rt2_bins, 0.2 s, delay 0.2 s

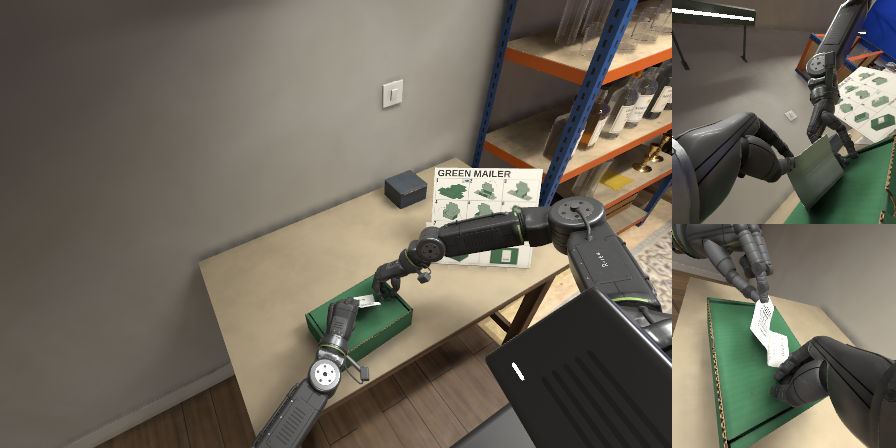R 530 -116 870, -17 19 -97, 70 71 1, 5, tips 13 30 105, 18 48 106, 3 48 105, -10 47 101, -23 50 92. L 514 -16 929, 56 -61 -56, -39 41 -83, 0, tips 13 -35 103, 15 -43 104, 6 -38 53, -8 -37 47, -19 -35 43. Base. Camera 73 224 1672, 66 -31 -68, -49 -87 -8

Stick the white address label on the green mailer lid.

0 128 128 128 128 128 128 239 128 128 128 128 128 128 128 128 128 128 128 128 128 128 128 128 128 128 128 128 128 255 128 128 128 128 128 128 128 128 128 128 128 128 128 128 128 128 128 128
